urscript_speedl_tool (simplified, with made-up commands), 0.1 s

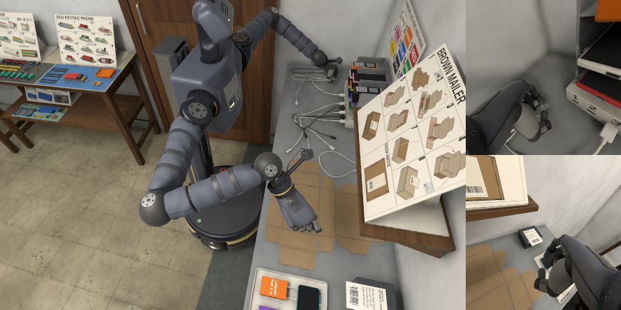R 169 756 371, 31 94 14, 41 0 -91, 13, tips 17 28 106, 17 67 108, 6 43 74, -10 40 66, -22 39 60. L 501 998 1324, 24 95 -20, -61 -1 -79, 4, tips 18 -33 106, 18 -60 107, 7 -44 66, -10 -41 58, -21 -40 53. Base. Camera 1804, -5 77 63, 100 6 0

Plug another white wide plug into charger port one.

right: speedl(in_tool([0.000, 0.000, 0.000, 0.00, 0.00, 0.00]), a=5)
right: rq_move(221)
right: set_thumb([0.000, 0.000, 0.000])
right: set_index([0.000, 0.000, 0.000])
right: set_middle([0.000, 0.000, 0.000])
right: set_ring([0.000, 0.000, 0.000])
right: set_little([0.000, 0.000, 0.000])
left: speedl(in_tool([-0.008, 0.062, 0.071, 0.05, 0.11, -0.09]), a=5)
left: rq_move(255)
left: set_thumb([0.000, 0.000, 0.000])
left: set_index([0.000, 0.000, 0.000])
left: set_middle([0.000, 0.000, 0.000])
left: set_ring([0.001, -0.004, -0.011])
left: set_little([0.000, 0.000, 0.000])
set_base([0.000, 0.000, 0.00])
